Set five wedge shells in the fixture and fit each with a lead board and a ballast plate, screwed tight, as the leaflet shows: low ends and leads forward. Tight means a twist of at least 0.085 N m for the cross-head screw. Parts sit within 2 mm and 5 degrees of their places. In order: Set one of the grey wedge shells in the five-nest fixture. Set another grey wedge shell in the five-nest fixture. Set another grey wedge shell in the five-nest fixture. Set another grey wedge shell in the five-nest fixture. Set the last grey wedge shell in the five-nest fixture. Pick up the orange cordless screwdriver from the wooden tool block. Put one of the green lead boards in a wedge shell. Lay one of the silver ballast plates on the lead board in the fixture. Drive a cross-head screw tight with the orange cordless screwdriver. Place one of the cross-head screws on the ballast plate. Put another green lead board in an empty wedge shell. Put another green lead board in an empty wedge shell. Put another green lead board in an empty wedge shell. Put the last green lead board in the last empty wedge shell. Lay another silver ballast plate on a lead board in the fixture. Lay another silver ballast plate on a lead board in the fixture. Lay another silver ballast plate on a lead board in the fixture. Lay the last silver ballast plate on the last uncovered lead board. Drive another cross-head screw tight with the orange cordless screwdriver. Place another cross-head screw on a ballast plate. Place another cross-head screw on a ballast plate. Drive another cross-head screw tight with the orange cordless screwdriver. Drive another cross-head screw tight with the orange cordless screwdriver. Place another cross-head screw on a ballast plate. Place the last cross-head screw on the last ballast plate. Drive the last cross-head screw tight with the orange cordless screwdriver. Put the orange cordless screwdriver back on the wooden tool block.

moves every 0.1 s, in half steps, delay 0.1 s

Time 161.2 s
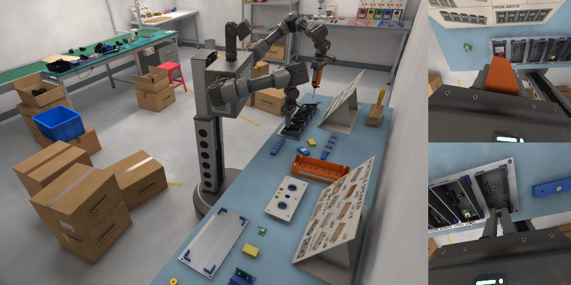C534 R603712601500600500445500416012e592611549 L660668666500600500425500434042e625588716

hold
R498512500
R496526501
R496532501
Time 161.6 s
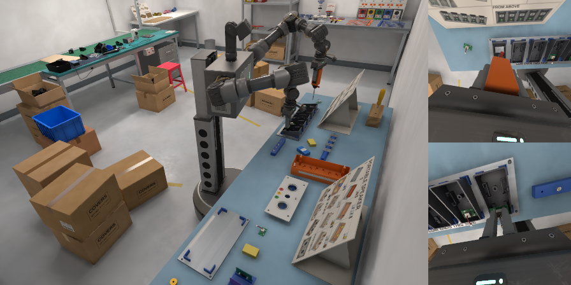C534 R603712601500600500445500416012e593611549 L660668666500600500425500434042e625588716

R498528500
R498520500
R498516500
R500510500500500498500
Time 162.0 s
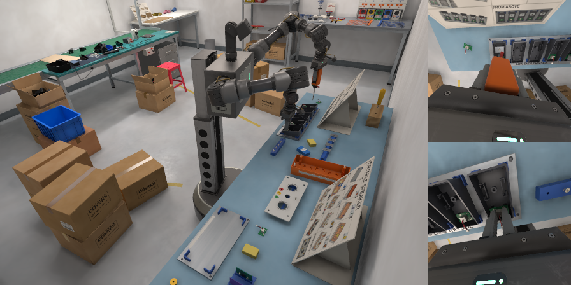C534 R603718601500600500445500416012e594616550 L660668666500600500425500434042e625588716

R500506500
hold
R498502500
hold
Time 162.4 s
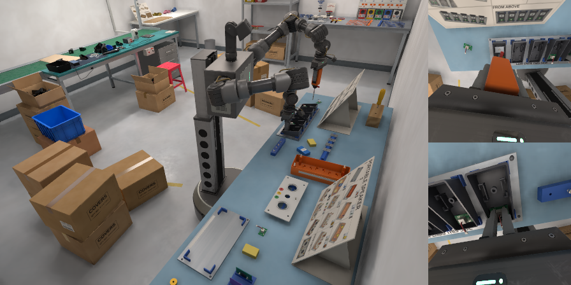C534 R603719601500600500445500416012e594617550 L660668666500600500425500434042e625588716

hold
R500500498502500500514
R500500498502500500509
hold
R498500500
hold
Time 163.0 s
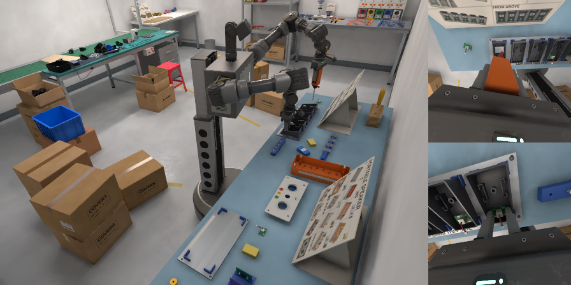C534 R603720601500600500445501416025e594617549 L660668666500600500425500434042e625588716

hold
R500496500
R500478500
R500454498500500500511
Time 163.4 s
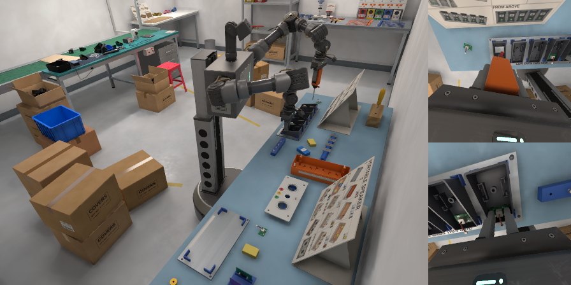C534 R603719601500600500445501416021e594617550 L660668666500600500425500434042e625588716

R498426492
R493412479e475428475
R479428448
R467458415
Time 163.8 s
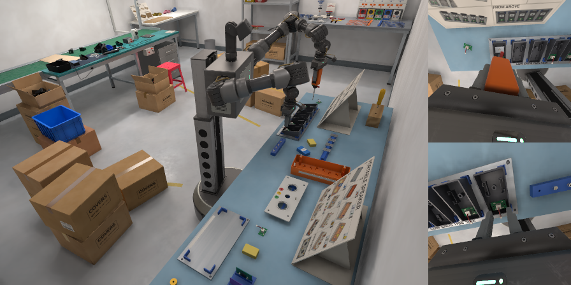C534 R603707599501600500445501416032e591608547 L660668666500600500425500434042e625588716

R461486392
R459496384
R459500384e454492396
R458500387e446492398
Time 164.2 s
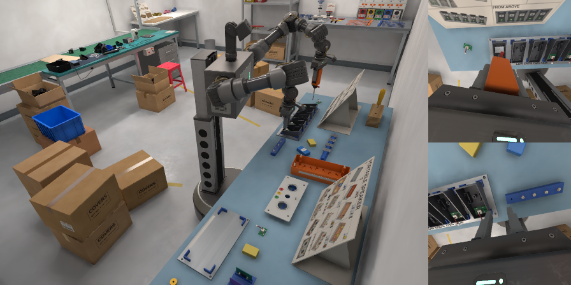C534 R596702581501600501445501416032e584602529 L660668666500600500425500434042e625588716

R458500389e440496399
R458500387e432500397
R460500386e424500401
R458502387
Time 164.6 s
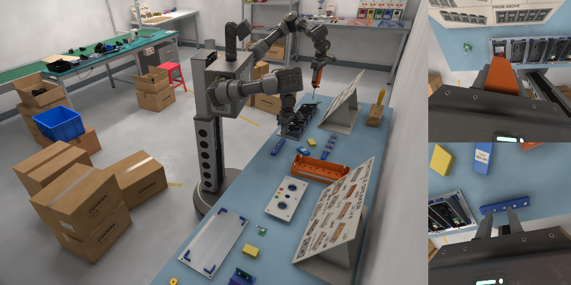C534 R588702559501600501445501416032e573602508 L660668666500600500425500434042e625588716

R458500387
R458500387
R458500387
R458500387e392512430
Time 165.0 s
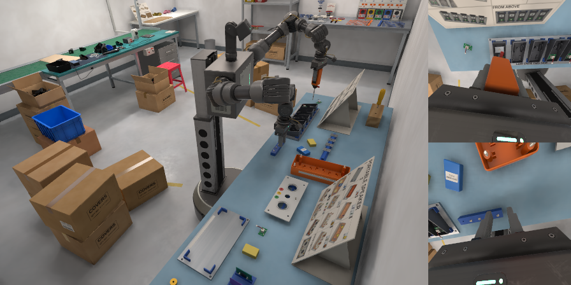C534 R580702538501600501445501416032e555603489 L660668666500600500425500434042e625588716

R460500388499500502500
R460500388
R458500389
R460500388
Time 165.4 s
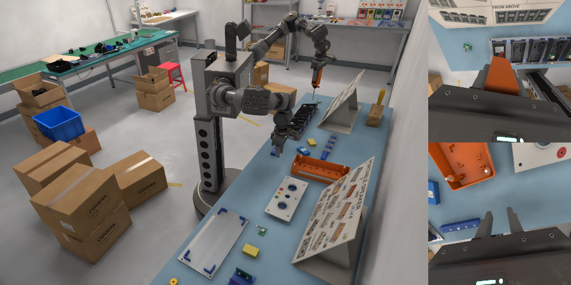C534 R572702516500600501445500416032e534607476 L660668666500600500425500434042e625588716

R458500389e398522469
R460500386e404522476
R458500387e411526483
R460500388e423528488
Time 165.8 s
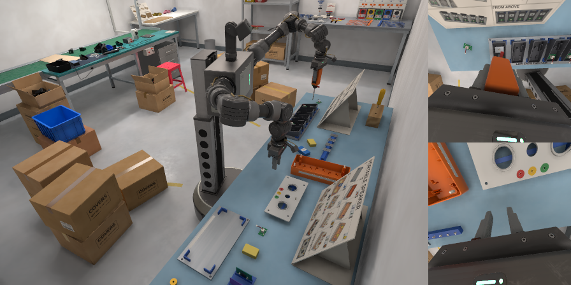C534 R565702494500600501445501416032e513612470 L660668666500600500425500434042e625588716

R460500388e432528492
R459500384e437522495
R460500386e452520497
R460500386e463516499
